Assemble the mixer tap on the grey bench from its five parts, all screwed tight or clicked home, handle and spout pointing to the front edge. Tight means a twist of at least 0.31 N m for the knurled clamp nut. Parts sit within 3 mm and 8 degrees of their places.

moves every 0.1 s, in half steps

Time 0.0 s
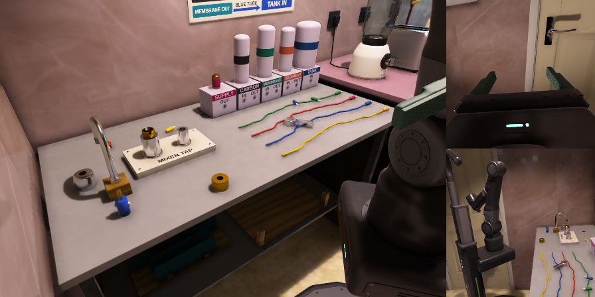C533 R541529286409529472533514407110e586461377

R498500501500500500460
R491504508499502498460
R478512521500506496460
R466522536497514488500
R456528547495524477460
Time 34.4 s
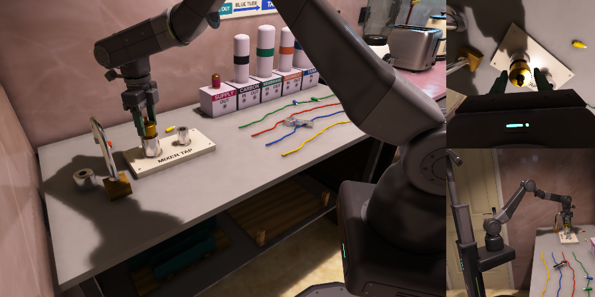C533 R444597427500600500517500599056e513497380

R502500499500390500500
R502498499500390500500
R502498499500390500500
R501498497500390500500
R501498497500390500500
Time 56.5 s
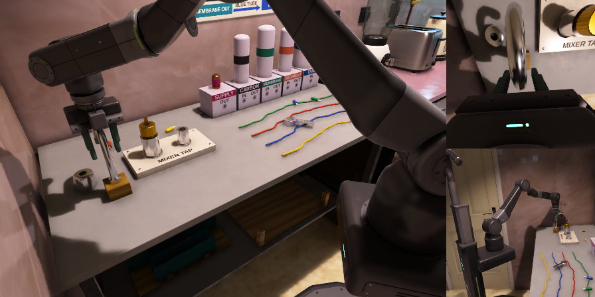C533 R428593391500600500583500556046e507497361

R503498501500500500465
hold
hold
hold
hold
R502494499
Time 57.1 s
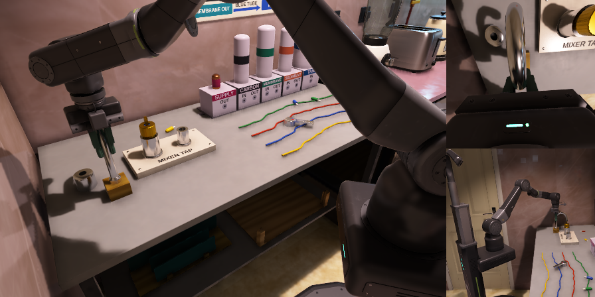C533 R428593391500600499583500556018e507497361

R502478499
R503460501
R507448500500494500500
R515446502500484500500
R528452506500464500500
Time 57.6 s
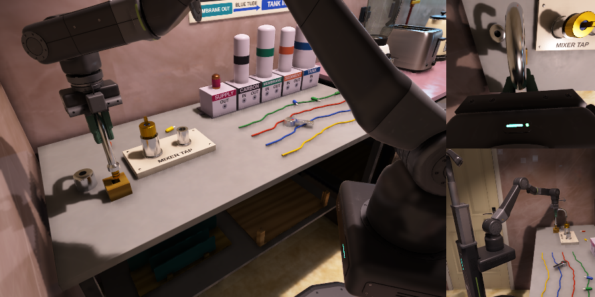C533 R430582391500600499577500563018e511493360

R537460510500446500500
R545468514500436500500
R548474517500432500500
R549476521500432500500
R547478522500432500500
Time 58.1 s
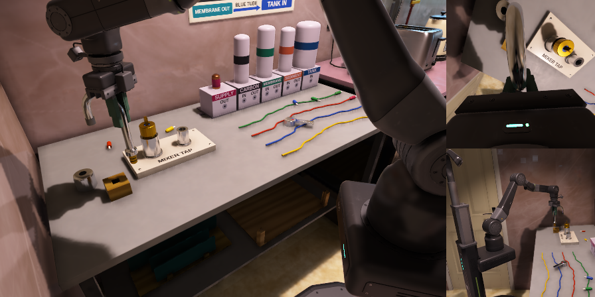C533 R441574396500600499526501596018e520484361

R547480525500432500500
R546480528501432502500
R544482531501432502500
R543484534500432500500
R541486538500432500500
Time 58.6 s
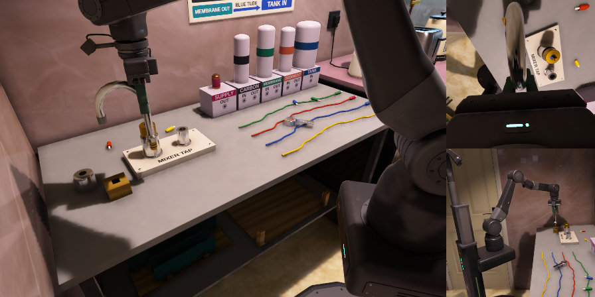C533 R453570404500600499463501593018e529477364

R537486540500432500500
R536488541500432500500
R532488543500432500500
R530490547500432500500
R528492548500432500500
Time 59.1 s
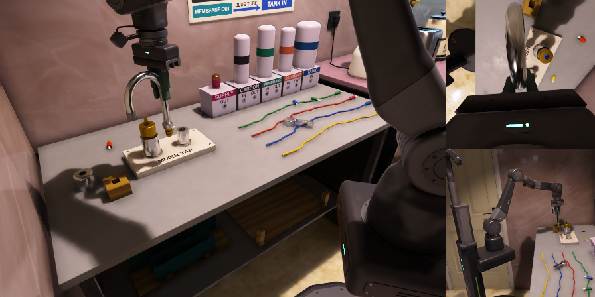C533 R462568417500600499414501552018e534475369

R524496549500432500500
R521496551501432502500
R516498551500432500500
R514502552500432500500
R510506553500430500500
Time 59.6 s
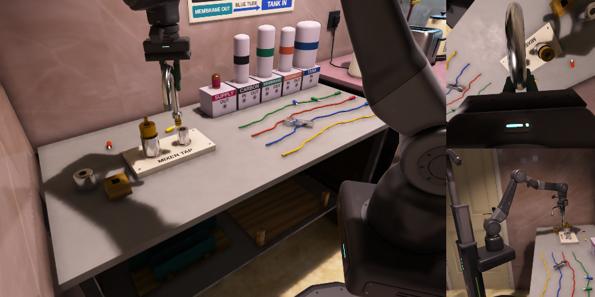C533 R466568430501600499400501496018e534477376

R509510551500432500500
R506516546500438500500
R500522538500446500500
R501526523500464500500
R501526509500484500500
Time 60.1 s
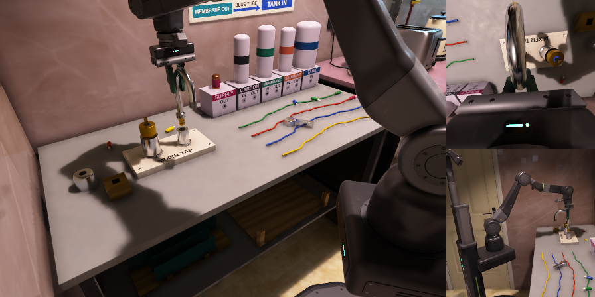C533 R467574442502600499416501446018e530483383

R502516499
hold
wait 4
R502498496
hold
hold
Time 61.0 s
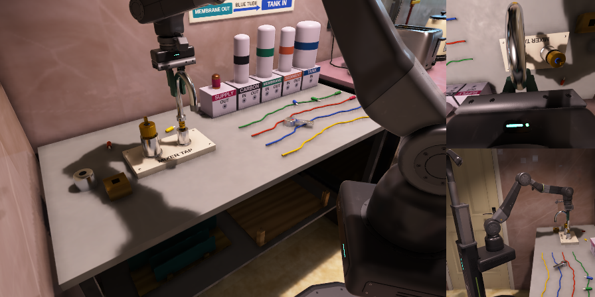C533 R467576441502600499416501445018e530483384

R501496497
hold
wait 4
R502504499498496501500
R502508499498494501500
R501512497500496500500
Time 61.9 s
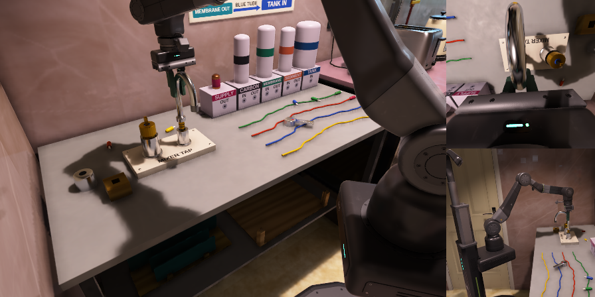C533 R467577441501600498418500443018e530484384

R501514497
R501520497
R502526499
R502526499
R502524499
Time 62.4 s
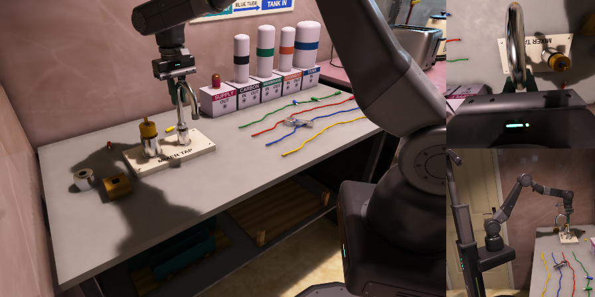C533 R467583441502600499418500443018e528485385

R501520497
R501524497
R501532497
R502538499
R500538500
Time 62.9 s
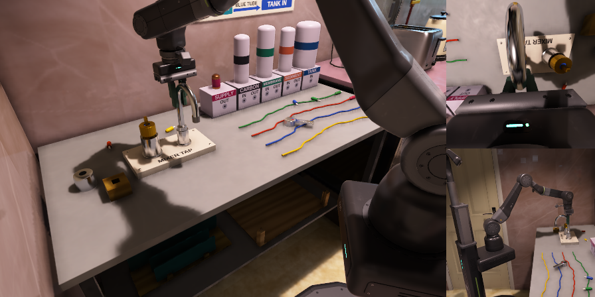C533 R467584441501600499418500443018e527486385

hold
hold
R500526500
R500514500
R500504500
R500496500
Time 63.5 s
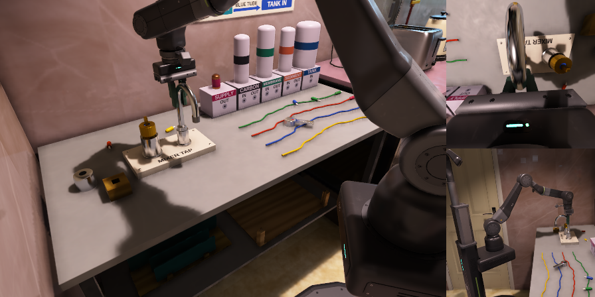C533 R467584441501600499418500443018e527486385

R500494500
hold
hold
R502496499500500500515
R502498499
hold
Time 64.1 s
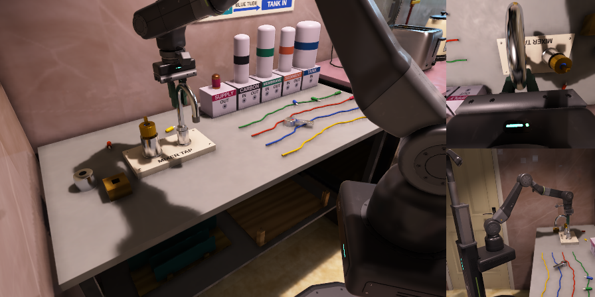C533 R467584441501600499418500443020e528485385

hold
hold
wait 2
R501480497500500500540
R501456497500500500540
R501430497500500500540
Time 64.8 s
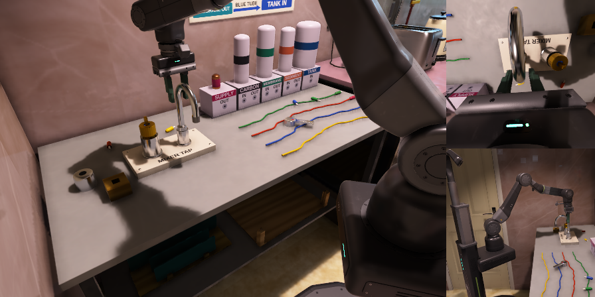C533 R467578441501600499418500443046e529484384

R501412497500500500540
R500410496500502500520
R497420492497506499500
R487440475490518495500
R477462456484532489500
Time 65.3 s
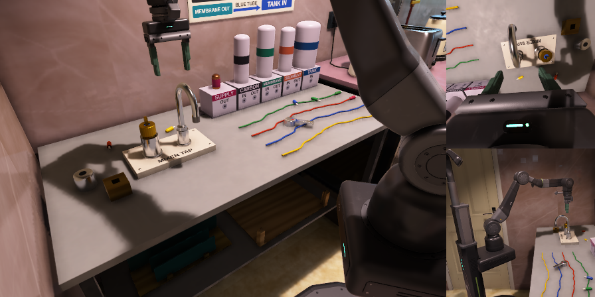C533 R464557438503600494413500451077e532481382

R465486442478540488500
R456502435476546492500
R451516434475550494500
R449524435476552496500
R447534439477552498500
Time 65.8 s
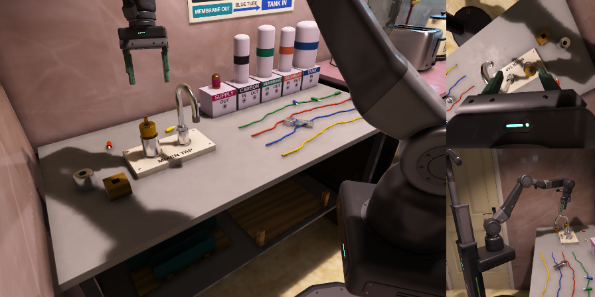C533 R451561421502595470400500495077e524487382

R444540441477554501500
R440548443479558504500
R439554449482560505500
R437560453484560508500
R434566459486562509500
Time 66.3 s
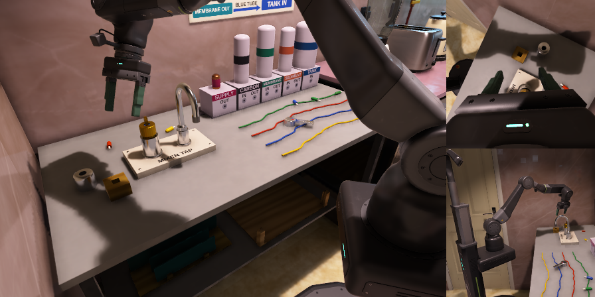C533 R436574408481589458409500543077e519491381

R434570464491564508500
R435574468493566507500
R435578475495568508500
R436582481497566507500
R443578484500560504500
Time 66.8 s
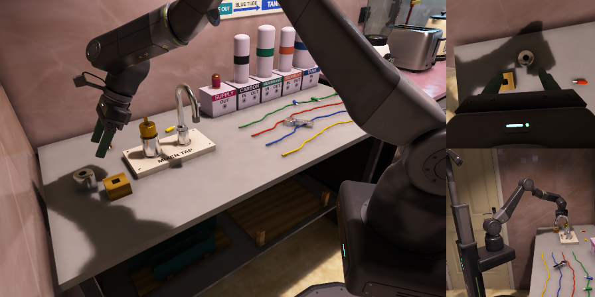C533 R416597400452584475456501590077e513495375

R453570490502550503500
R465552494502530503500
R479534497501512502500
R492514498
R499504498
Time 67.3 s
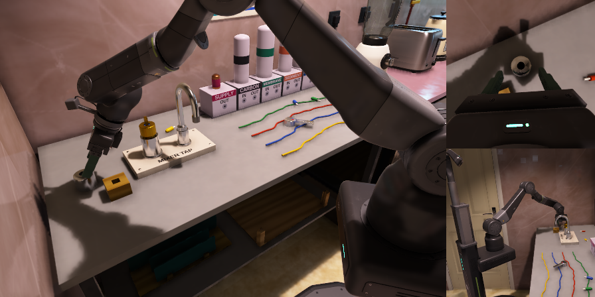C533 R409608398447584485474501597077e506502372

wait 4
R503498501
hold
R501496502
hold
R502498499
hold
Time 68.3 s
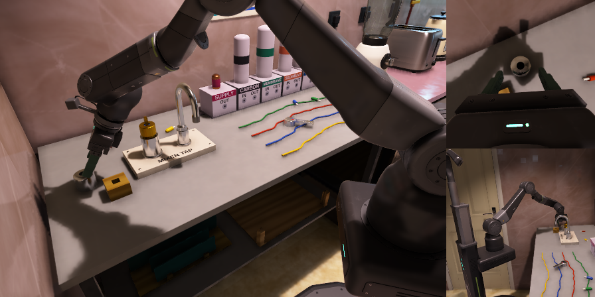C533 R409608398447584485474500597077e506502372

R496506498
R488520496
R482532495
R480538494
R478536495
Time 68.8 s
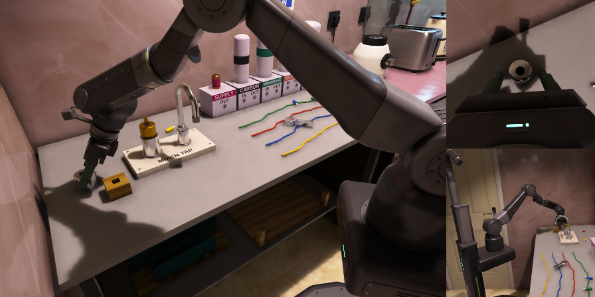C533 R404615397448584485474501596077e502508372

R482532495
R488520496
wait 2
R502498499
hold
R502498499500502500460
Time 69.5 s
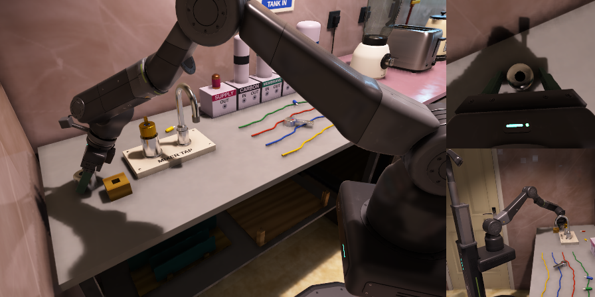C533 R402619397447584485474500597077e499513372

R502498499500502500460
R502498499500500500460
hold
R502498499500500500460
R502498499500500500460
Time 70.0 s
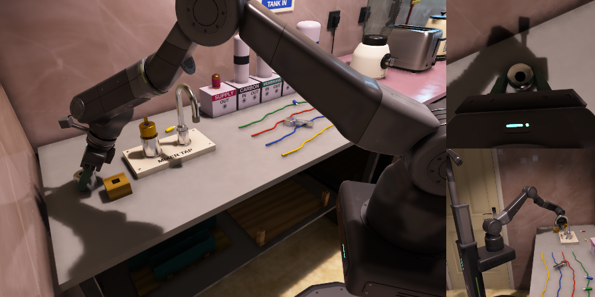C533 R402619396448584486474501597052e499513371

R502498499500500500490
R503498501501500502490
R503488501501500502490
R503470501500502500500
R511446510500514500500
R527426523500536500500
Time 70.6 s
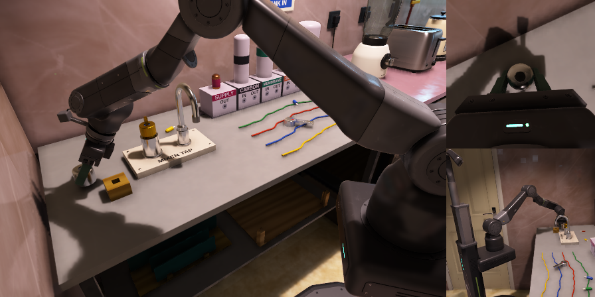C533 R402613398446584488479500598052e502508371

R543416534500552500500
R554414544502558499500
R563418550502562499500
R568422554500564500500
R571428557500564500500
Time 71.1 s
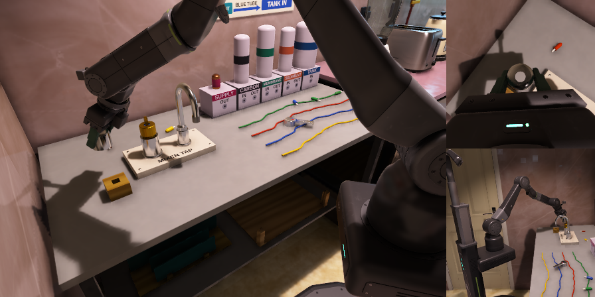C533 R415593408448584514527500596052e516489365

R577432558500564500500
R580438558500564500500
R581446560502562499500
R574464553502554499500
R560488542502542499500
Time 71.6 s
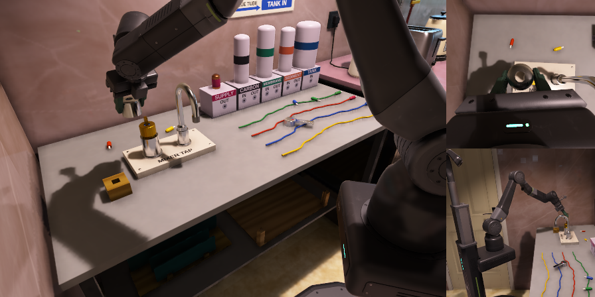C533 R438576425466584542578501563052e527479365

R540508529500528500500
R520524513500514500500
R508522502
R503510498
R502500499
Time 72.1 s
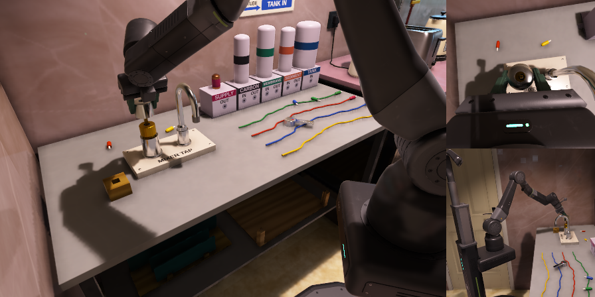C533 R443580429472584546586500552052e527480366

hold
hold
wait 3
R503510501
R501524502
R501532502
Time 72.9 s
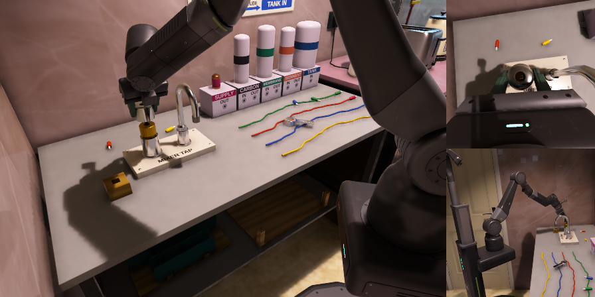C533 R443583429472584546585500552052e525481367

R502532499
R502522499501500502500
R502514499
R502510499
R502510499
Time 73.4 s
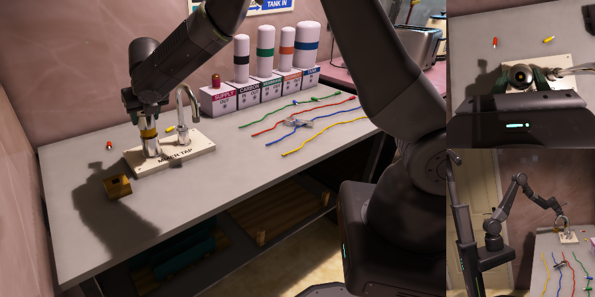C533 R442589429471584547586501552052e523483368

hold
hold
hold
R502508499
R502520499
R502526499
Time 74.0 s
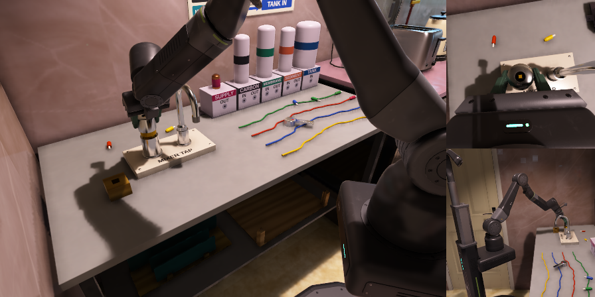C533 R443592429471584547586500552052e521485369

R502526499
R502524499
R502520499
R502518499
R502526499
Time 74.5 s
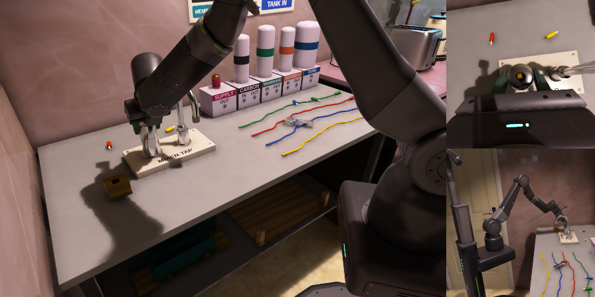C533 R443597429471583547585501552052e519487370

R502534499
R502540499
R503542501
R502540499
hold
hold
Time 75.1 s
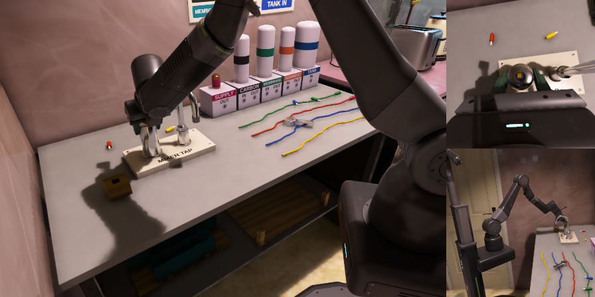C533 R443597429470583548586501552052e519487370

R502528499
R502516499
R502506499
R502498499
R502496499
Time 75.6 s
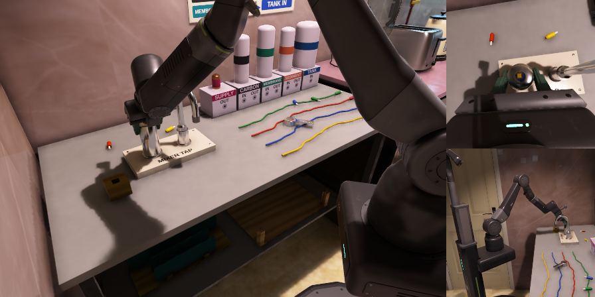C533 R443597429471583548586501552052e519487370

hold
R501494497
hold
R501496497497500499515
R501496497499500498500
R501498497500500500500
hold
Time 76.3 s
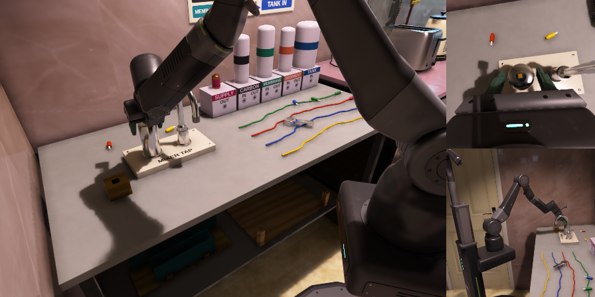C533 R442597429471583548586500552067e519487370

hold
hold
hold
hold
R508484490
R514466481
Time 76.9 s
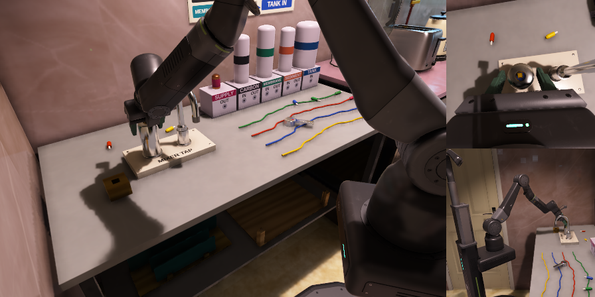C533 R443596428471583548586501552067e520486369

R522442467
R528428458
R532416454500498500500
R538414455500494500500
R545412462499490498500
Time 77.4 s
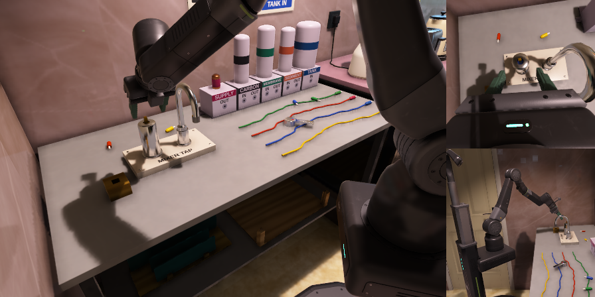C533 R450576418469583547584501554067e535473360

R554414473499488498500
R566422491499488498500
R576432511499488498500
R585452529499488498500
R589470543499488498500
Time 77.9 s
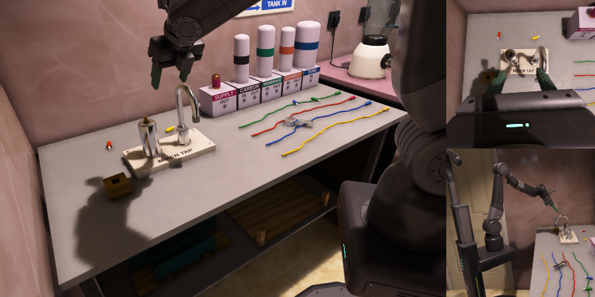C533 R469557417465584542577500563067e559461356

R588486553500488500500
R587500559500486500500
R585510560499486498500
R584518561501488497500
R582524559501488497500
